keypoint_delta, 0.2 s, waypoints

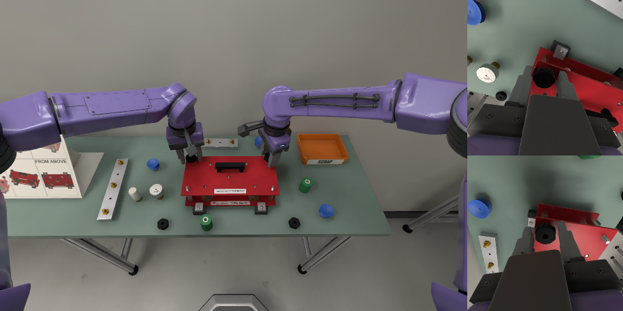R 110 527 411, 0 100 0, 36 0 -93, 41. L -132 526 409, 0 100 0, 98 0 19, 41. Base. Head 0 52. Camera 637, 0 78 62, 100 0 0

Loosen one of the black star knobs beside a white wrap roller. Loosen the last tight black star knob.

R500499500515501504486501497 L500500500501500486498500516 E499500
